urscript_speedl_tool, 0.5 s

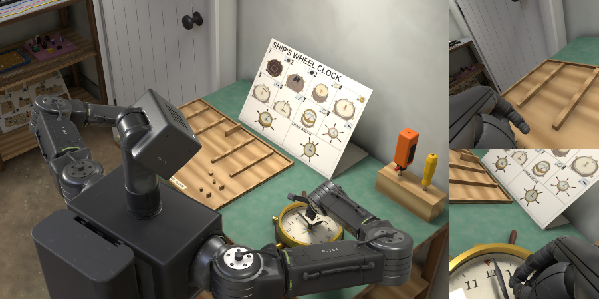R 225 1191 1190, -19 98 8, 34 -1 94, 0, tips 14 40 101, 21 45 106, 4 34 101, -8 35 51, -18 34 46. L -178 1187 1550, 38 91 15, 26 5 -97, 13, tips 13 -22 105, 13 -57 105, 5 -37 63, -8 -34 56, -18 -33 50. Base. Camera 2054, 0 63 78, 100 1 0

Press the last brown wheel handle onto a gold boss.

speedl(in_tool([0.000, 0.000, 0.000, 0.00, 0.00, 0.00]), a=5) # right
rq_move(254) # right
set_thumb([0.000, 0.000, 0.000]) # right
set_index([0.000, 0.000, 0.000]) # right
set_middle([0.000, 0.000, 0.000]) # right
set_ring([0.000, 0.000, 0.000]) # right
set_little([0.000, 0.000, 0.000]) # right
speedl(in_tool([-0.136, -0.140, -0.022, 0.19, 0.09, -0.56]), a=5) # left
rq_move(214) # left
set_thumb([0.000, 0.000, 0.000]) # left
set_index([0.000, 0.000, 0.000]) # left
set_middle([0.000, 0.000, 0.000]) # left
set_ring([0.000, 0.000, 0.000]) # left
set_little([0.000, 0.000, 0.000]) # left
set_base([0.000, 0.000, 0.000])
